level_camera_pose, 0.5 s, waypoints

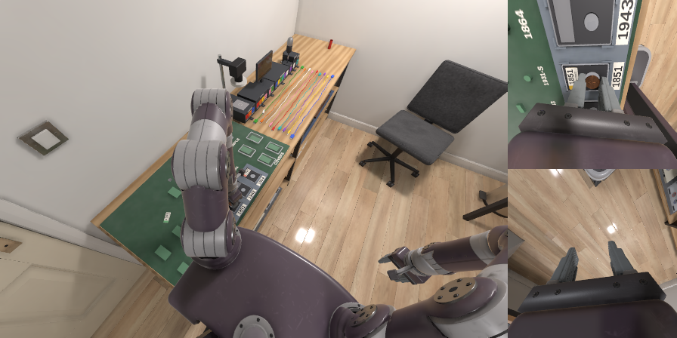R 484 775 94, 0 100 1, -52 -1 86, 57. L -97 805 362, 0 100 0, 73 0 -69, 27. Base. Head 31 56. Camera 1656, 0 83 56, 100 0 0
R621694273500600501448499586057 L476701341500600500573500431027 B500500500 E500500

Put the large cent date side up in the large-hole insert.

L476703341499600500574501433025
